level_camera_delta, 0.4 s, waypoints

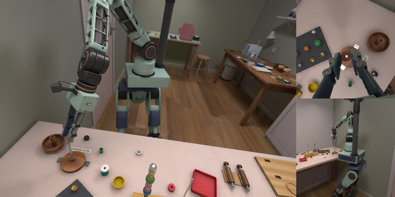R -232 441 378, -31 90 -30, -69 1 73, 25. Base. Camera 1389, 7 55 83, 99 -13 0

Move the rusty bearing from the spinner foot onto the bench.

R632570520501486500494 B500500500
